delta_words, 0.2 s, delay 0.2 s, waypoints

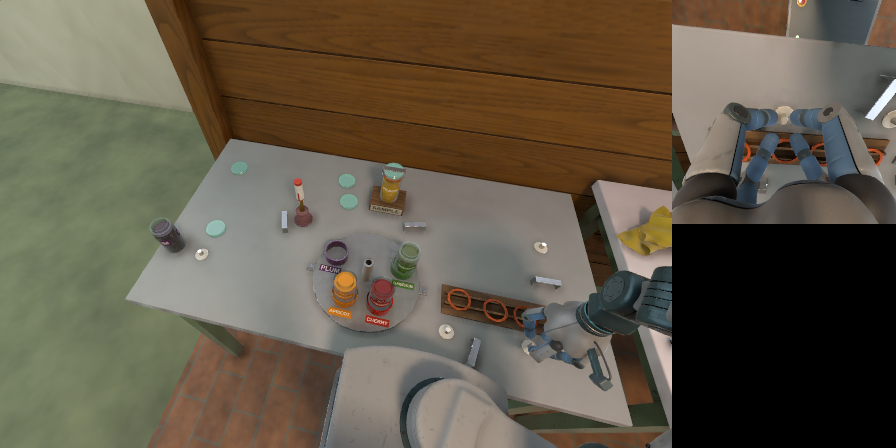R 457 704 169, -1 100 0, -60 -1 80, 30, tips 0 -24 158, 24 0 157, 0 24 157, -24 0 157. Base. Camera 757, 0 82 57, 100 0 0

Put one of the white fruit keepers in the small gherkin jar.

R left 1 down 2 away 2 tipaway 0 close 10t500506500i496500501m500495500r505500500 B500500500
